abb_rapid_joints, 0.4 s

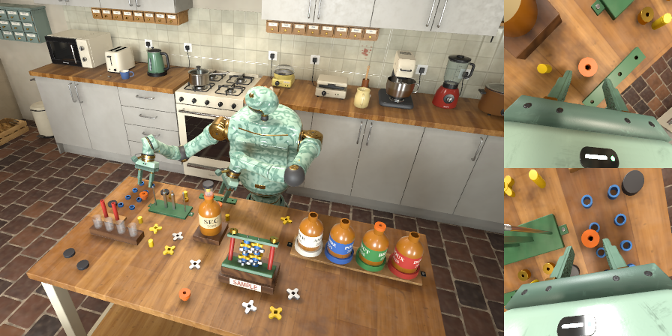R joints 6 47 43 116 107 -137 -131, 405 -546 87, 40 -5 -92, -9 -100 1, 54. L joints 102 -1 -95 112 -139 87 36, 372 -136 79, 22 -33 -92, -83 -56 1, 58. Torso joints 225. Base. Camera 1619 345 1106, -81 -22 -54, -27 96 2
T_ROB_R: MoveAbsJ [6.2,46.5,42.8,116.0,106.7,-137.2,-130.9], vmax, fine, tool0;
T_ROB_R: g_MoveTo 53.7;
T_ROB_L: MoveAbsJ [102.0,-0.9,-95.0,112.2,-138.6,87.5,35.6], vmax, fine, tool0;
T_ROB_L: g_MoveTo 57.7;
Set_torso [224.9];
Set_base [0.0,0.0,0.0];

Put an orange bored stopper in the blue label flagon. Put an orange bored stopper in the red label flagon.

T_ROB_R: MoveAbsJ [9.7,44.1,40.1,112.9,101.6,-135.8,-135.0], vmax, fine, tool0;
T_ROB_R: g_MoveTo 56.7;
T_ROB_L: MoveAbsJ [100.3,-2.8,-95.8,107.0,-137.8,85.5,33.0], vmax, fine, tool0;
Set_base [0.1,-0.1,0.0];
